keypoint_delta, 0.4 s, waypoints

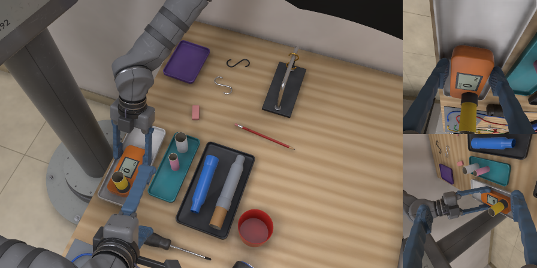R -139 776 258, 14 64 76, -11 77 -63, 124. L -217 981 448, -14 91 -39, 94 0 -35, 65. Camera 1014, -3 89 46, 100 4 0

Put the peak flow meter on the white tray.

R500500500 L502443505501500500500499500
